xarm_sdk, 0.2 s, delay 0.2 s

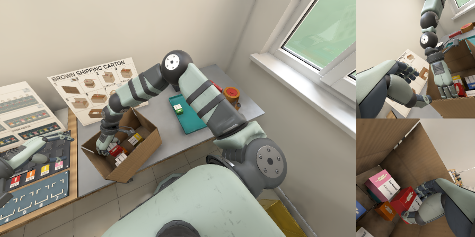R 420 127 116, 7 0 -100, -31 95 -2, 41, tips 13 15 104, 18 69 106, 3 68 106, -11 68 102. L 415 216 270, 6 -41 -91, -70 63 -34, 48, tips 12 -9 105, 17 -69 105, 4 -69 105, -10 -71 102. Base. Head -32 58. Camera 112 -34 662, 44 -28 -85, -54 -84 0
right.set_servo_cartesian([420.1, 127.0, 115.7, -178.9, 3.8, -161.7])
right.set_gripper_position(436)
right.move_thumb(13.2, 14.5, 104.4)
right.move_index(17.9, 68.8, 105.5)
right.move_middle(3.4, 68.2, 105.5)
right.move_ring(-10.5, 67.6, 102.0)
left.set_servo_cartesian([414.8, 216.1, 269.9, -159.7, -14.2, -137.5])
left.set_gripper_position(508)
left.move_thumb(12.1, -8.6, 104.7)
left.move_index(17.5, -69.5, 105.2)
left.move_middle(3.6, -69.3, 105.1)
left.move_ring(-10.2, -70.6, 101.7)
base.move(0.0, 0.0, 0.0)
head.move(-32.4, 58.4)

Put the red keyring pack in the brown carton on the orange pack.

right.set_servo_cartesian([420.3, 133.0, 72.4, -179.9, 5.5, -161.0])
right.set_gripper_position(280)
right.move_thumb(12.6, 28.3, 101.6)
right.move_index(17.8, 62.4, 105.2)
right.move_middle(3.6, 63.1, 104.1)
right.move_ring(-9.9, 64.4, 101.4)
left.set_servo_cartesian([414.5, 215.9, 270.0, -159.7, -14.3, -137.5])
left.set_gripper_position(512)
left.move_thumb(12.2, -8.4, 104.7)
left.move_index(17.5, -69.6, 105.2)
left.move_middle(3.6, -69.5, 105.1)
left.move_ring(-10.2, -71.1, 101.7)
base.move(0.0, 0.1, 0.0)
